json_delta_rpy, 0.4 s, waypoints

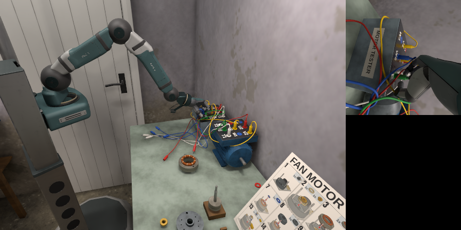R 629 -384 128, 20 -74 -65, 98 19 9, 11, tips 18 29 107, 17 66 108, 6 44 70. Base. Camera -112 -968 657, 56 67 -49, 75 -66 -3

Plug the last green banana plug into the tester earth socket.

{"arm": {"position": {"x": -1.7, "y": 0.4, "z": -6.0}, "rotation": {"roll": -0.3, "pitch": 0.4, "yaw": 0.0}, "grip": 0.09, "thumb": {"thumb_x": -0.6, "thumb_y": 1.7, "thumb_z": -1.1}, "index": {"index_x": 0.5, "index_y": -1.4, "index_z": -0.5}, "middle": {"middle_x": 0.0, "middle_y": 0.8, "middle_z": 7.3}}}
